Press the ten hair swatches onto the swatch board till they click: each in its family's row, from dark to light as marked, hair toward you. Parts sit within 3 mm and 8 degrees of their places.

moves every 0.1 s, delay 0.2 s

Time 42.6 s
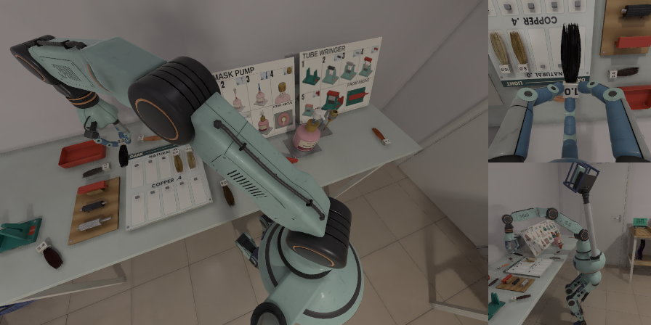C559 R394612336498600495402499521019t500482647i519512646m490507644e476544301

R496550498t501521489i478478483m511493494
R501535500t501523487i475477480m513491492
R501522501
R500510501
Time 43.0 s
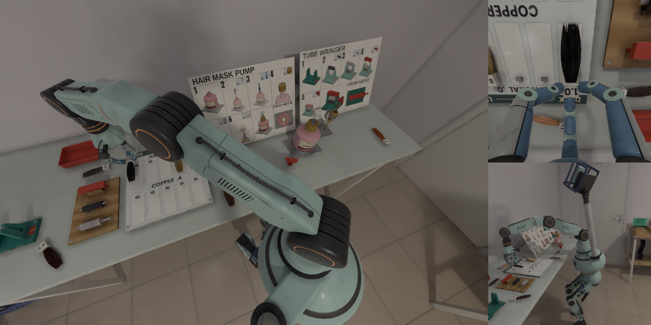C559 R389634333502600493402503517020t500482647i519512647m489507645e466559303

R500503500500500500500t501517491i482480486m506495497
Rt501516492i482481487m505496498
R500499500t501517492
Rt501518491i481481486m506496497
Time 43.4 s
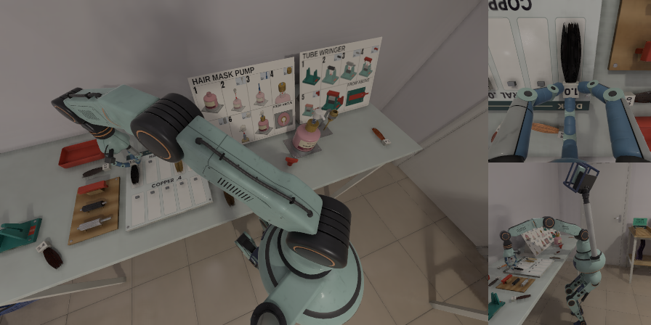C559 R389638333502600493402503518020t500481647i519512646m489507645e466561303

hold
R501501500499500500500
R501502500497501500500
R501503500497501499500
R500504500
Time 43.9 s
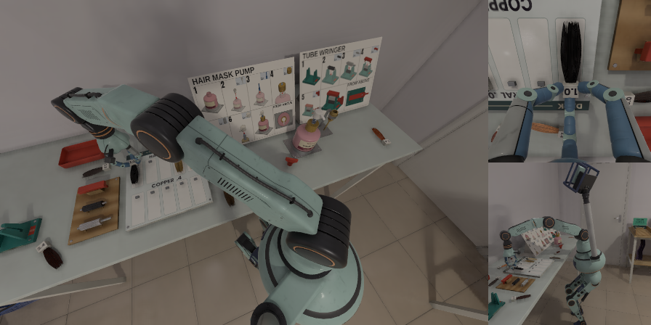C559 R389638333502600492402503518020t500481647i519512646m488507645e466561303

R500504499
R500505499
R500506500
R500509500
